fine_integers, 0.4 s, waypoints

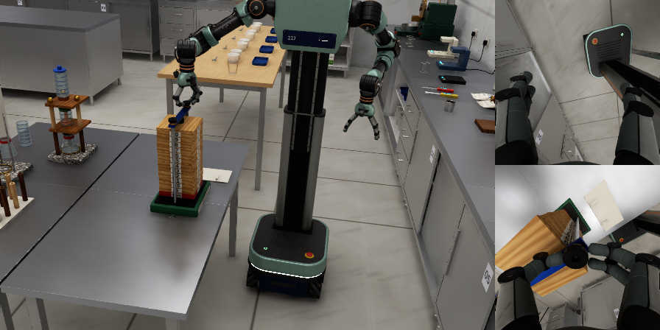R 422 -457 400, 0 0 -100, -86 51 0, 30, tips 0 -25 128, 12 22 129, -12 22 129. L 124 280 252, 0 0 -100, -27 -96 0, 126, tips 0 75 145, 12 -74 147, -12 -74 147. Base. Camera 2212 133 1085, -88 -16 -45, -20 98 4
42237,-45722,40044,-15471,27309,-50,2977,0,-2494,12835,1151,2210,12909,-1151,2176,12915,12423,27998,25155,-31087,4314,22,12610,0,7514,14544,1151,-7408,14653,-1152,-7408,14653,0,0,0

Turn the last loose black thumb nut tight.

42066,-45520,40122,-22551,21832,2,3575,0,-2656,12959,1152,2546,13034,-1151,2511,13039,12458,28110,25116,-31106,4198,49,12610,0,7515,14544,1151,-7410,14652,-1152,-7409,14652,27,7,2
